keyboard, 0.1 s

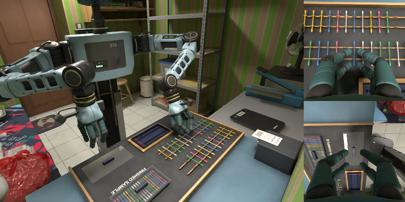R -206 347 455, 0 100 0, -68 0 73, 26, tips 19 -21 131, 19 21 131, -19 21 131, -19 -21 131. L 132 440 621, 34 87 -36, -73 0 -69, 9, tips 19 13 131, 19 -13 131, -19 -13 131, -19 13 131. Base. Camera 492, -2 43 90, 100 4 0

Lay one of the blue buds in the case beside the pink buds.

L> d1 f6 x1
